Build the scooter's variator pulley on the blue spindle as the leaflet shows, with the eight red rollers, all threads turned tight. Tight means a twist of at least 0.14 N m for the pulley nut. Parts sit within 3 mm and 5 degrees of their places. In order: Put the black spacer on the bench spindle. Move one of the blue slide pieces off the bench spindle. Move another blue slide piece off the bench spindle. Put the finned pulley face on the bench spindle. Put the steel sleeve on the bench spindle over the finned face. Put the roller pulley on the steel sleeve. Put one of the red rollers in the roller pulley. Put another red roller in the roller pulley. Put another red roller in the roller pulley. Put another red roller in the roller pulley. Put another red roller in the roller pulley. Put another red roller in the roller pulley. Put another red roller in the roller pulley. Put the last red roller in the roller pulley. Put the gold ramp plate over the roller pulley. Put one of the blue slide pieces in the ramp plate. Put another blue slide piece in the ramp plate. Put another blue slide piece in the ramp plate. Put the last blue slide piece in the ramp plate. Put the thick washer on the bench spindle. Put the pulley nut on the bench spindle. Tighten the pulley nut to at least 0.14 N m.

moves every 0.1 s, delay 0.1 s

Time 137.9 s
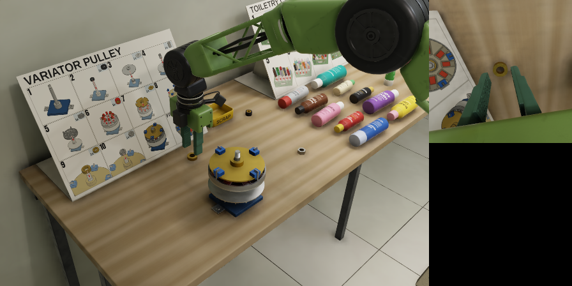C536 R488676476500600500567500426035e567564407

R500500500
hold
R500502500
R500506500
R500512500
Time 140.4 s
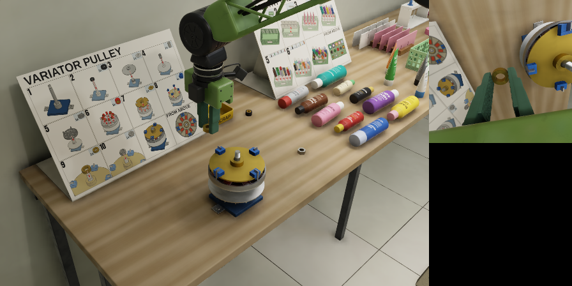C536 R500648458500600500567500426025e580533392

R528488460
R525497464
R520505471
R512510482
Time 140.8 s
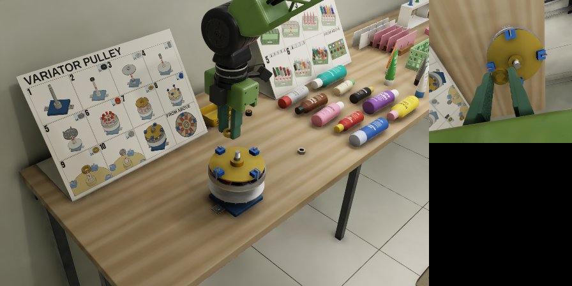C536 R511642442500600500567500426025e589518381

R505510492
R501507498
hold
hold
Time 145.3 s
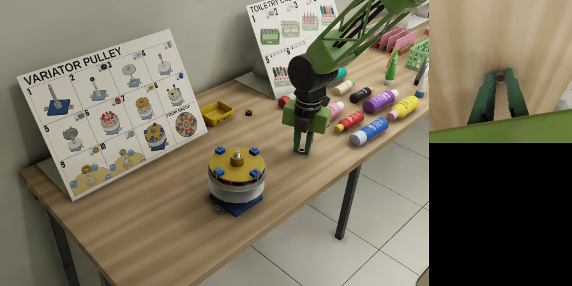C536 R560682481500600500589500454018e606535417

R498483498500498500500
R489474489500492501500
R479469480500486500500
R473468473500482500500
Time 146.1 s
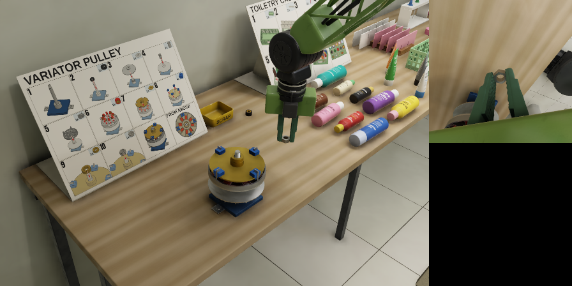C536 R544661466500600501600500490018e602523401

R468471468499478500500
R468472468500478500500
R467473468500478500500
R466478467500478500500
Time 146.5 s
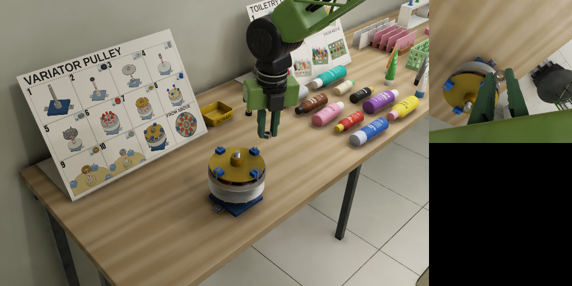C536 R530649452500600500597500523018e598517390

R467483467499479500500
R470493471499482500500
R476503477500486500500
R486510486500492500500
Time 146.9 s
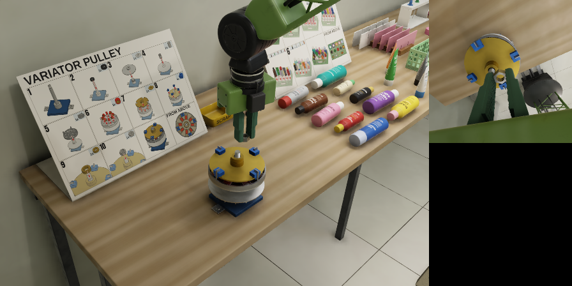C536 R517643439501600500587500550018e593515380

R495510494
R499507500
R500502500500500501500
hold
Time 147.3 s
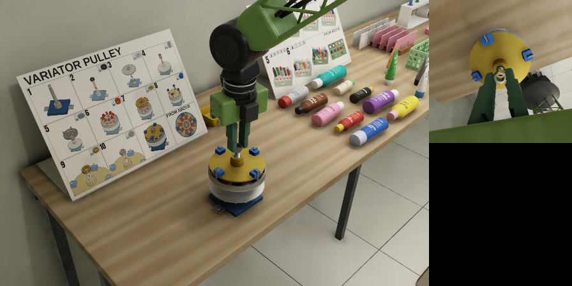C536 R514647437500600500584500554018e589517379

hold
R500504500
R500507500
R500508500
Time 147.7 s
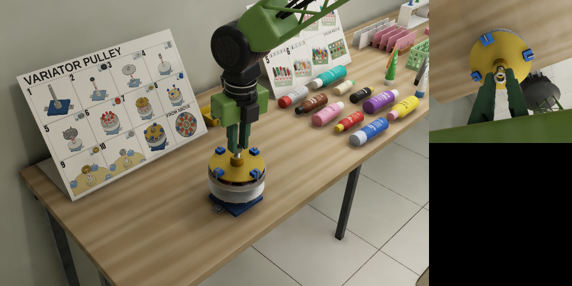C536 R514648437500600500584500554018e589517379

R500506500500503500500
R500504500500517500500
R500502500500532500500
R500501500500539500500
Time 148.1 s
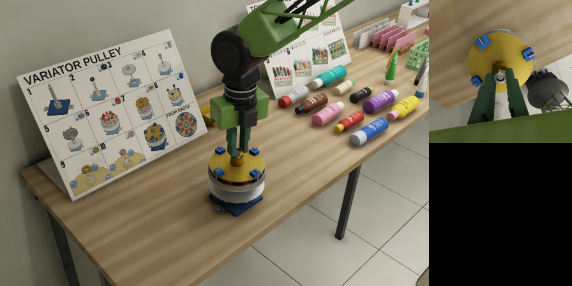C536 R514650437500600500592500539018e589518380

R500501500500540500500
R500501500500541500500
R499501500500541500500
R499501500500542500500
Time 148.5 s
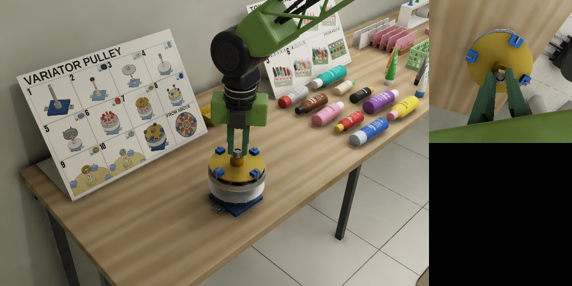C536 R514650437500600500598500480018e588518380

R499501500500542500500
R499501500500542500500
R499501500500542500500
R499501500500543500500
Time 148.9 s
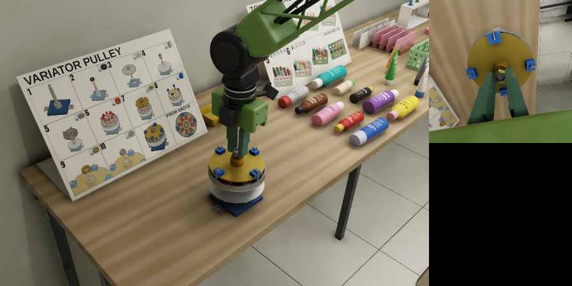C536 R514650437500600500568500427018e588518380

R499501500500543501500
R499501501500542501500
R499501501500542500500
R499501501500542500500
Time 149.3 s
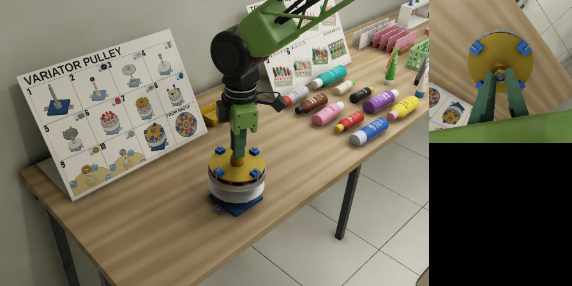C536 R514650437500600500512500401018e588518380

R499501500500542500500
R499501501500542500500
R499501501500542501500
R500501501500543501500
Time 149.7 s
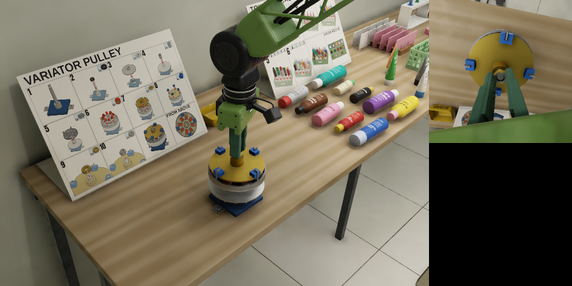C536 R514650437500600500452500412018e588519380

R500501501500543500500
R500501501500542500500
R500501501500542500500
R500501501500542500500
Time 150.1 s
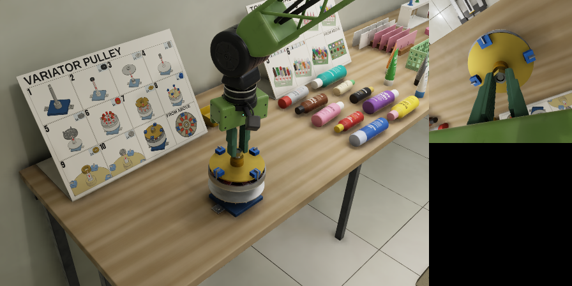C536 R514650437500600500410500457018e588518380

R500501501500542500500
R500501501500543500500
R500501501500543500500
R500501501500542500500
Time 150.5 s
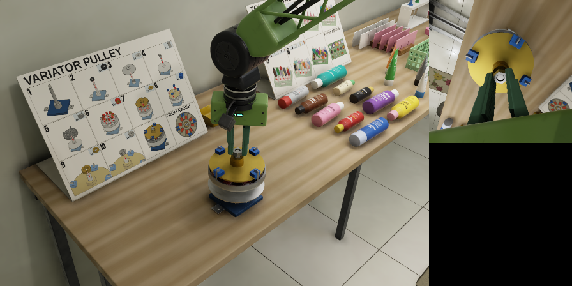C536 R514650437500600500402500518018e588518380

R500501501500541500500
R500501501500541500500
R500501501500541500500
R500501500500540500500
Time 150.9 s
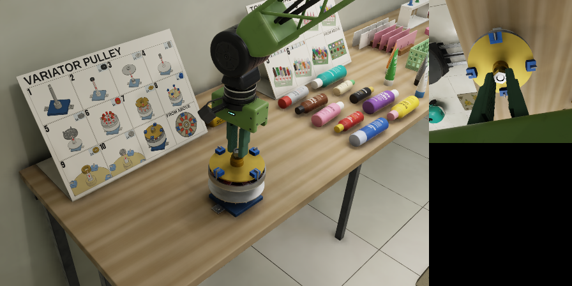C536 R514650437500600500430500571018e588519380

R500501500500540500500
R500501500500541500500
R500501501500541500500
R500501500500541500500
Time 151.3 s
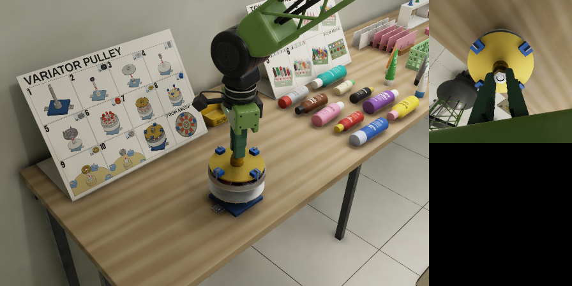C536 R514650437500600500483500598018e588518380

R500501500500541500500
R500501500500538500500
R500501500500524500500
hold
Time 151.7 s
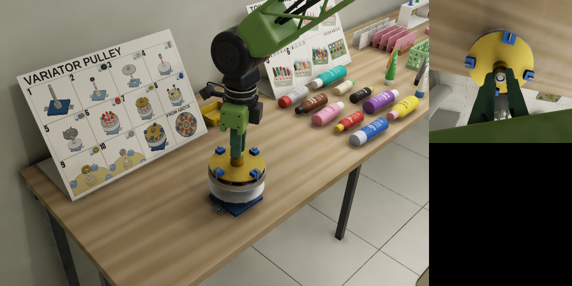C536 R514650437500600500538500593018e588518380

hold
hold
R500501500500500500510
R500501500500500500509
hold
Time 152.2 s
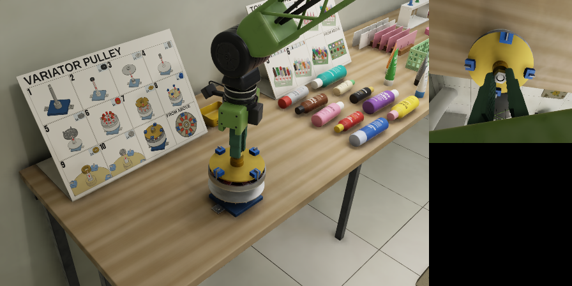C536 R514650437500600500541500591019e588518380

hold
R500500500500490500500
R500500500500474500500
R500500500500462500500
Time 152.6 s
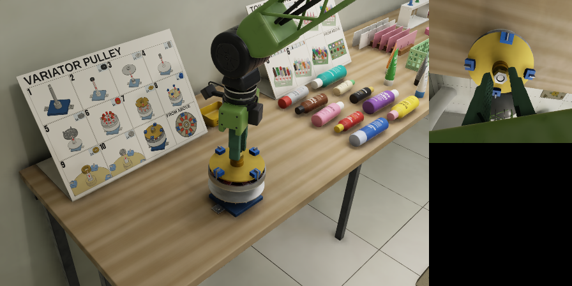C536 R514650437500600500536500593027e588518380

R500500500500458500500
R500500500500458500500
R500500501500459500500
R500500501500459500500
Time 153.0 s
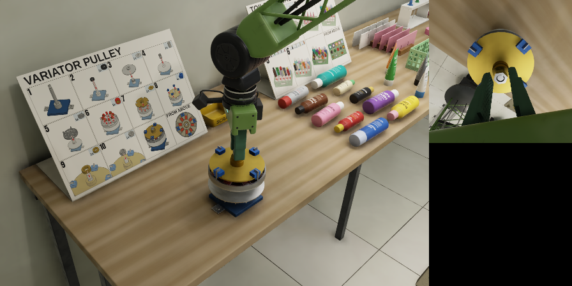C536 R514650437500600500478500598027e588519380

R500500500500458500500
R500500500500458500500
R500500500500458500500
R500500500500458500500
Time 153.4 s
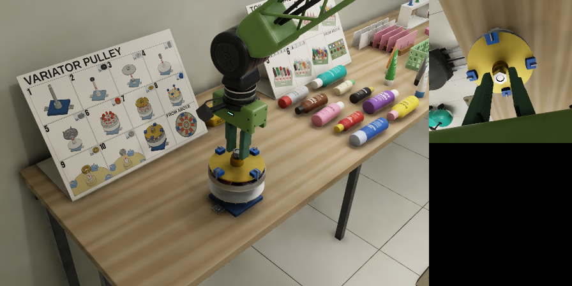C536 R514650437500600500426500567027e588519380

R500500500500458500500
R500500500500458500500
R500500500500458500500
R500500500500459500500
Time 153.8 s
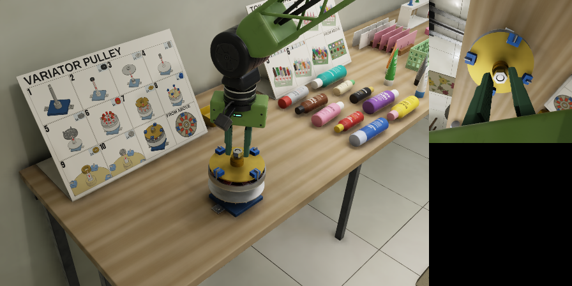C536 R514650437500600500401500511027e588519380

R500500500500459500500
R500500500500458500500
R500500500500458500500
R499500500500458500500
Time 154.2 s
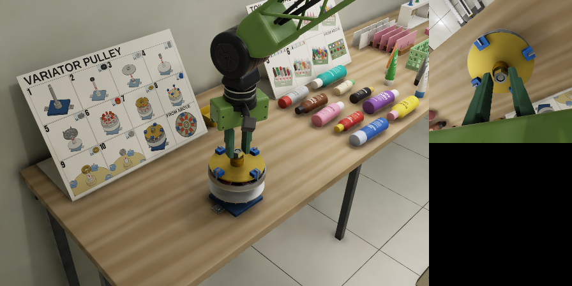C536 R514650437500600500412500452027e588519380

R499500500500458500500
R500500500500458500500
R500500500500458500500
R500500500500458500500
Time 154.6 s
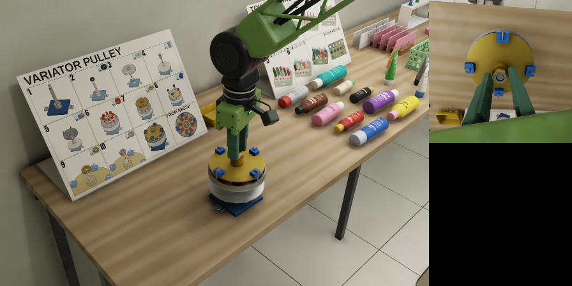C536 R514650437500600500457500410027e588519380

R500500500500459500500
R500500500500459500500
R500500500500458500500
R500500499500458500500
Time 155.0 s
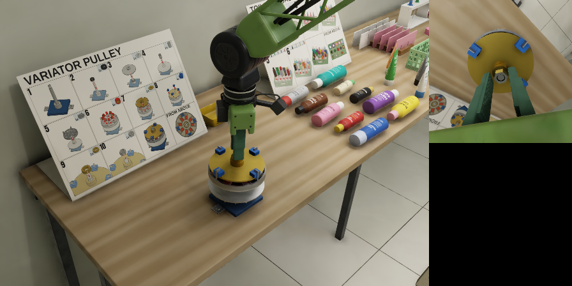C536 R514650437500600500517500401027e588519380

R500500499500458500500
R500500500500458500500
R500500500500458500500
R500500500500458500500
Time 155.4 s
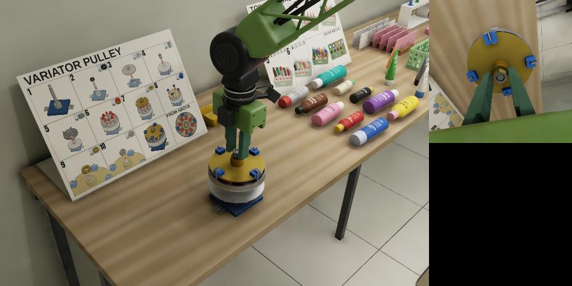C536 R514650437500600500571500430027e588519380

R500500500500458500500
R501500500500459500500
R501500500500459500482
R500500500500470500500
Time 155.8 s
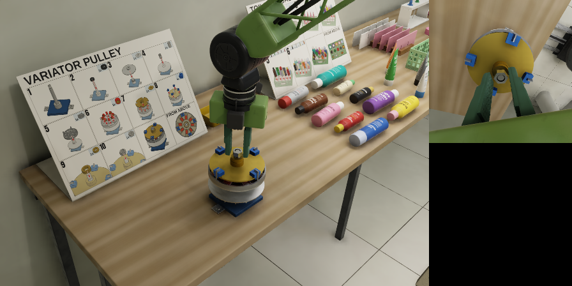C536 R514650437500600500599500484027e588519380

hold
hold
hold
R500500500500512500500
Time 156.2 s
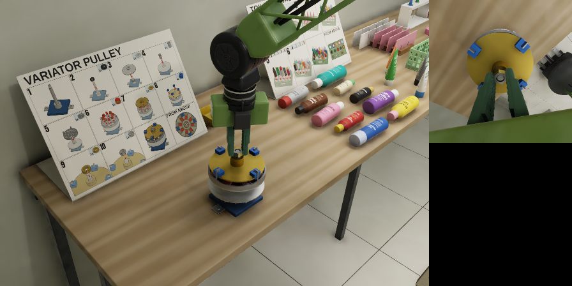C536 R514650437500600500599500511018e588519380

R500500500500529500500
R500500500500539500500
R499500500500542500500
R499500500500542500500
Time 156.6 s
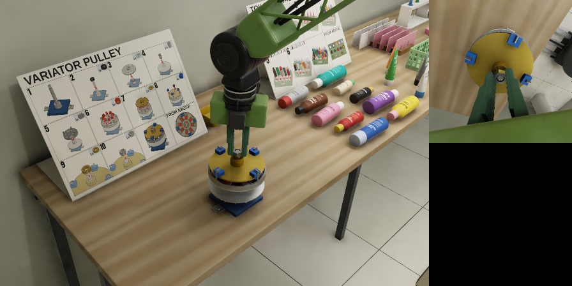C536 R514650437500600500597500476018e588519380

R499500500500542500500
R499500500500542500500
R499500500500542500500
R499500500500542500500
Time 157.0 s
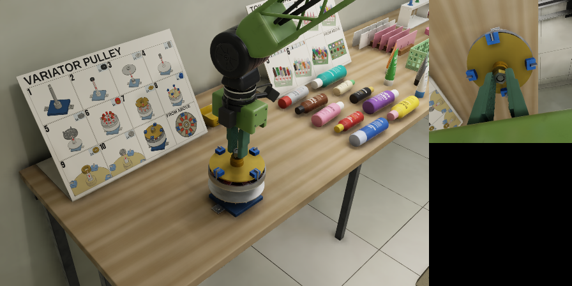C536 R514650437500600500565500424018e588519380

R499500501500542500500
R499500501500541500500
R499500501500541500500
R499500500500542500500
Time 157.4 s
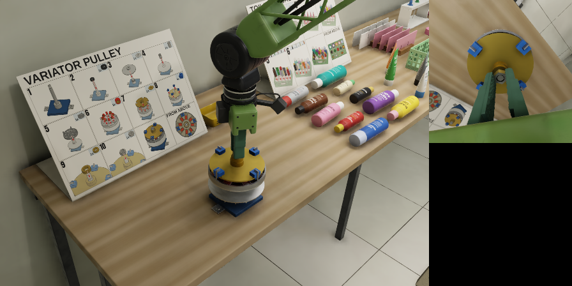C536 R514650437500600500509500400018e588519380

R499500501500542500500
R500500501500542500500
R500500501500542500500
R500500501500542500500
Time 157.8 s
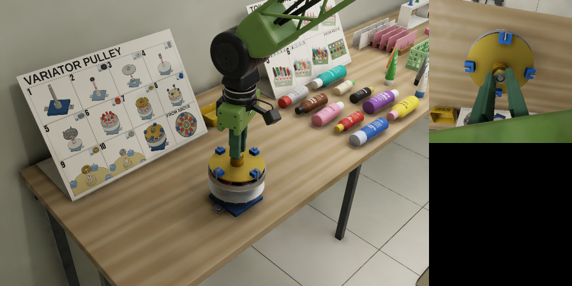C536 R514650437500600500449500414018e588519380

R500500501500542500500
R500500501500542500500
R500500501500542500500
R500500501500542500500
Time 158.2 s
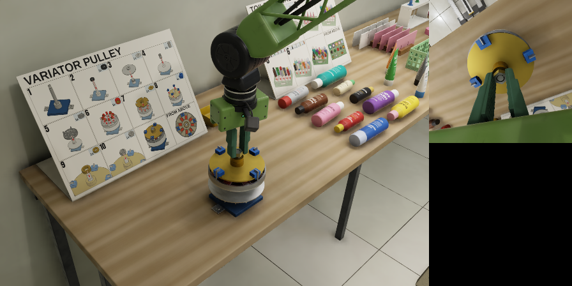C536 R514650437500600500409500460018e588519380

R500500501500542500500
R500500501500541500500
R500500501500541500500
R500500500500542500500
